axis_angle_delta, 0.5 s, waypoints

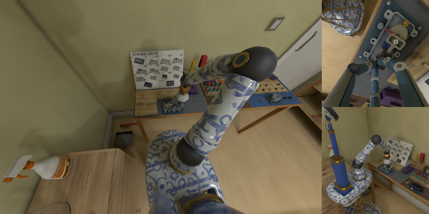R 417 -118 51, 5 0 -100, 99 -15 4, 7, tips 0 -6 146, 13 6 147, -13 6 147. Base. Head -14 57. Camera 7 134 727, 52 -13 -84, -25 -97 0

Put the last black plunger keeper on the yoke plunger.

position: -0.1 0.0 -0.1; rotation: 0.26 0.77 -0.58 0.2; gripper: 2.4; thumb: 0.0 -1.2 0.0; index: 0.5 0.3 -0.1; middle: -0.6 0.4 -0.1
base: 0.0 0.0 0.0
head: -0.1 0.0
